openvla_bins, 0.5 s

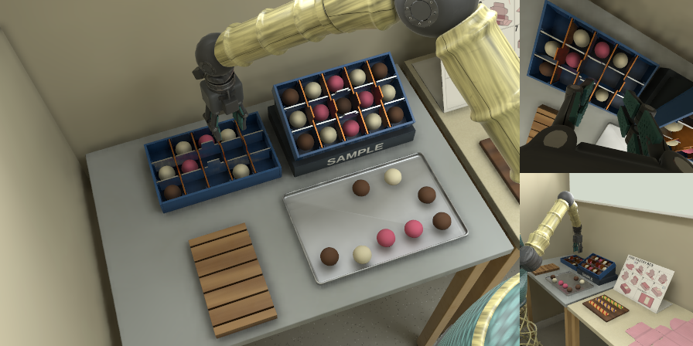R -78 -116 1356, 4 53 84, 88 -42 22, 52. Base. Camera 2100, -6 -54 -84

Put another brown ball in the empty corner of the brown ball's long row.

219 151 107 128 128 128 119 128 128 128
